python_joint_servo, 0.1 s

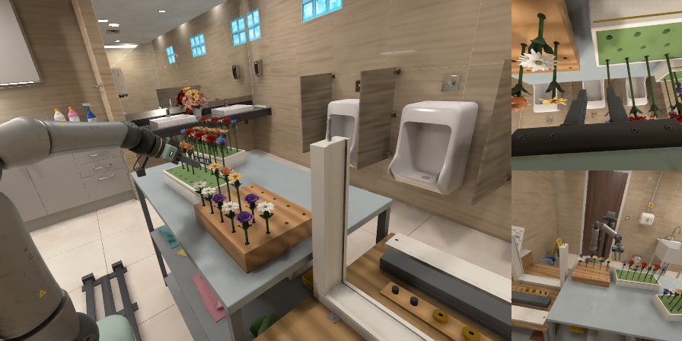R joints -43 -8 1 109 -47 46 66, 461 251 316, 79 4 -61, -5 100 0, 29. Torso joints 255. Base. Camera 195 -524 566, 52 78 -35, 81 -58 -10
arm.servo_j([-0.757, -0.140, 0.022, 1.911, -0.829, 0.795, 1.159])
arm.gripper.move(0.029)
torso.move(0.255)
base.move(0.000, 0.000, 0.000)

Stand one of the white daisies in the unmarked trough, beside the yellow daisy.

arm.servo_j([-0.752, -0.257, 0.065, 2.059, -0.862, 0.817, 1.245])
